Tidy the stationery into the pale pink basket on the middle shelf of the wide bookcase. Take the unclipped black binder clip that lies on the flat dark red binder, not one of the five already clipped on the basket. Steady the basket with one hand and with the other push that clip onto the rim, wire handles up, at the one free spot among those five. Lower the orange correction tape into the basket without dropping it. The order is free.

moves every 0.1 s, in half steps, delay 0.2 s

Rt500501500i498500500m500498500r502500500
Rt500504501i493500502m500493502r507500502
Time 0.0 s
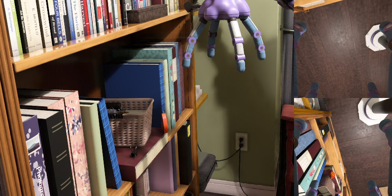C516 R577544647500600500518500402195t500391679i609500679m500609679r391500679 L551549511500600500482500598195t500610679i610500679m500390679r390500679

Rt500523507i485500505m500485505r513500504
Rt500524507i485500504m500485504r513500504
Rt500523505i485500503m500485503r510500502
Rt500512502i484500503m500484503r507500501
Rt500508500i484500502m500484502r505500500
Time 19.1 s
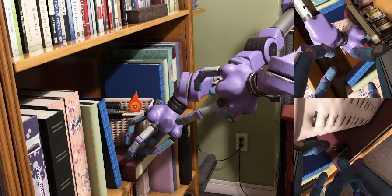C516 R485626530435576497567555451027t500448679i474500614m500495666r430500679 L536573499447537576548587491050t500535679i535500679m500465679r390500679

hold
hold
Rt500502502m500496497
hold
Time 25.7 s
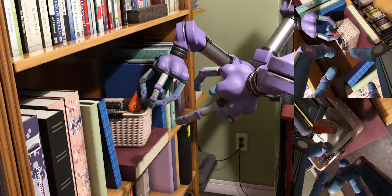C516 R501597571453586479587539469030t500454679i478500625m500504671r435500681 L536573499447537576548587491050t500535679i535500679m500465679r390500679

Rt500495500i502500505m500504502r502500501
Ri502500505m500504502r502500501
Ri502500505m500504502r502500501
R503490499503500499500i503500505m500504502r502500501
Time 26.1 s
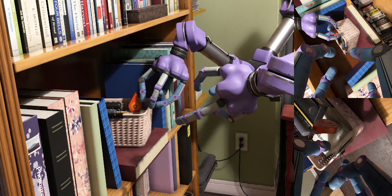C516 R501597571453586479587539469040t500448679i480500631m500508673r437500682 L536573499447537576548587491050t500535679i535500679m500465679r390500679

R506478499507500500500i503500505m500504502r502500501
R508464498516500501500i503500505m500504502r502500501
R511456498524500499500i503500504m500504501r502500501
R511462498532500499500i503500505m500503501r502500501
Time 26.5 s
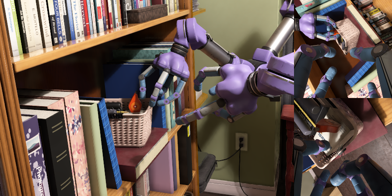C516 R502593571453587483587541471045t500448679i483500637m500513675r439500684 L536573499447537576548587491050t500535679i535500679m500465679r390500679

R511474498535500497500i503500505m500503501r502500501
R511486498537500498500i503500505m500504502r502500501
R507492497537500498500i503500504r503500500
R503502499537498498500i503500504m500504501r504500500
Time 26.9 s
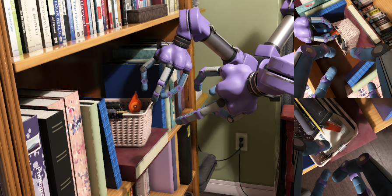C516 R504587572455589504587545482049t500448679i486500642m500516676r441500685 L536574499447537576548587491050t500535679i535500679m500465679r390500679

R502504501537500498500i503500504m500503501r504500500
R503508499537500498500i503500504m500503501r504500500
R503508499537500498500i504500504m500504501r504500500
R503508499537500498500i504500504r504500500
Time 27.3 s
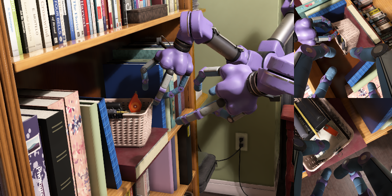C516 R505588573457586528589546495053t500448679i490500647m500520678r445500685 L536573499447537576548587491050t500535679i535500679m500465679r390500679

R503508499537498498500i504500504m500504501r504500500
R503508499537498498500i504500504r504500500
R503510499534500499500i504500504r504500500
R503510499532500499500i504500504r504500500
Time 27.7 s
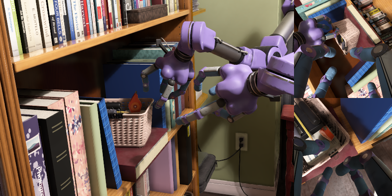C516 R506589573459576551590544508057t500448679i494500652m500524679r450500685 L536573499447537576548587491050t500535679i535500679m500465679r390500679

R502508501527498499500i504500504r505500499
R502506501520498499500i504500504r505500499
R502504501513500499500i504500504r505500499
Ri504500504r504500500
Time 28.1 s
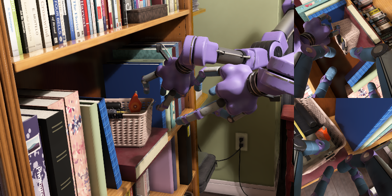C516 R506590574459565565590540517058t500448679i499500656m500525679r455500684 L536573499447537576548587491050t500535679i535500679m500465679r390500679

Ri504500504r504500500
Ri504500504r504500500
Ri504500503r505500499
Ri504500503r505500499
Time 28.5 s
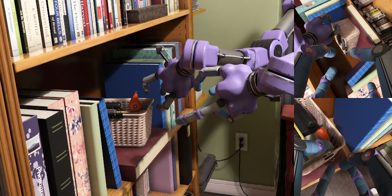C516 R506591574460563566590539518058t500448679i503500661m500525679r460500684 L536573499447537576548587491050t500535679i535500679m500465679r390500679

Ri505500503r505500499
Ri505500503r504500499
Ri505500503r504500499
Ri505500503r504500499
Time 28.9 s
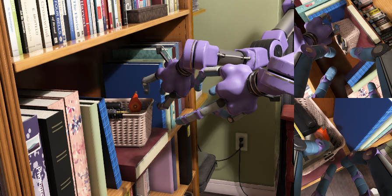C516 R506591574460563566590539517058t500448679i509500664m500525679r465500683 L536573499447537576548587491050t500535679i535500679m500465679r390500679

Ri505500503r504500499
Ri505500503r504500499
Ri505500503r504500499
Ri505500503r504500499
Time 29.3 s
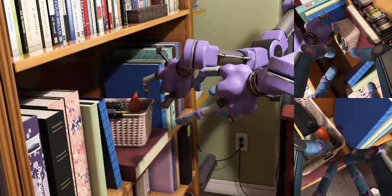C516 R506591574460563566590539517058t500448679i514500668m500525679r470500682 L536573499447537576548587491050t500535679i535500679m500465679r390500679

Ri505500503r504500499
Ri505500503r504500499
Ri505500503r504500499
Ri505500503r504500499
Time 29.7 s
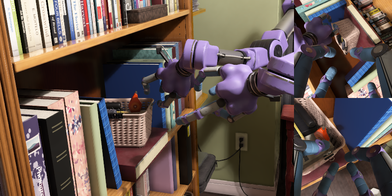C516 R506591574460563566590539517058t500448679i520500671m500525679r474500681 L536573499447537576548587491050t500535679i535500679m500465679r390500679

Ri505500503r504500499
Ri505500503r504500499
Ri505500502
Ri504500501
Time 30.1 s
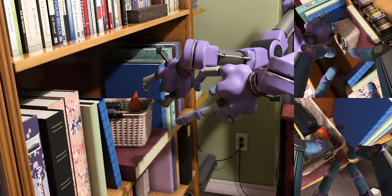C516 R506591574460563566590539517058t500448679i526500675m500525679r479500679 L536573499447537576548587491050t500535679i535500679m500465679r390500679

Ri504500501
Ri504500501
Ri504500501
Ri504500501
Ri504500501
Ri504500501
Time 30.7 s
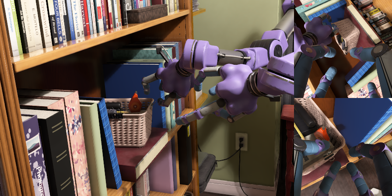C516 R506591574460563566590539517058t500448679i533500677m500525679r480500679 L536573499447537576548587491050t500535679i535500679m500465679r390500679

Ri504500501
Ri504500501
Ri504500501
Ri504500500
hold
Ri504500500
Ri504500501
Ri505500501
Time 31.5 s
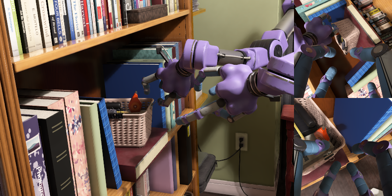C516 R506591574460563566590539517058t500448679i542500678m500525679r480500679 L536573499447537576548587491050t500535679i535500679m500465679r390500679

Ri504500501m500498500r505500498
Ri504500500m500494497r506500497
Ri504500500
Ri504500500m500495497r505500497
Ri504500500m500495497r505500497
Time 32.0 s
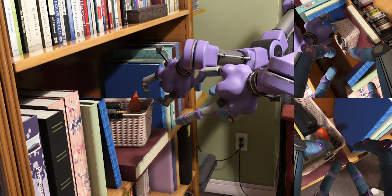C516 R506591574460563566590539517053t500448679i547500679m500520677r485500677 L536573499447537576548587491050t500535679i535500679m500465679r390500679

Ri504500500m500495497r505500497
Ri504500500m500495497r505500497
Ri505500501m500495497r505500497
Ri505500500m500495497r505500497
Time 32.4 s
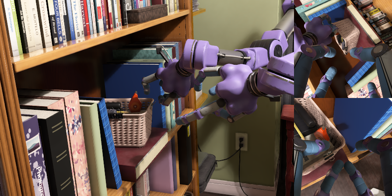C516 R506591574460563566590539517048t500448679i552500679m500515674r490500674 L536573499447537576548587491050t500535679i535500679m500465679r390500679

Ri504500500r505500496
Ri504500500m499496498r505501497
Ri504500500m499496498r505501497
Ri504500500r505502497
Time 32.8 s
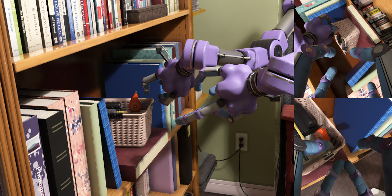C516 R506591574460563566590539517045t500448679i558500679m502512672r494498671 L536573499447537576548587491050t500535679i535500679m500465679r390500679

Ri504500500m498496498
Ri504500500m498496498r505502497
Ri504500500r505502497
Ri504500500m498496498
Ri504500500r505502497
Ri504500500r505503497
Ri504500500r505503497
Ri504500499r505503496
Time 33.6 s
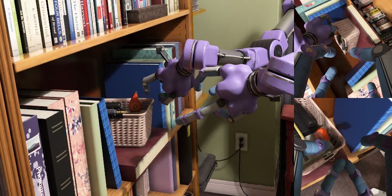C516 R506591574460563566590539517045t500448679i566500679m502512672r498497669 L536573499447537576548587491050t500535679i535500679m500465679r390500679

Rr505503496
Rr505503496
Ri501500500r505503496
Rr505503496
Rr505503496
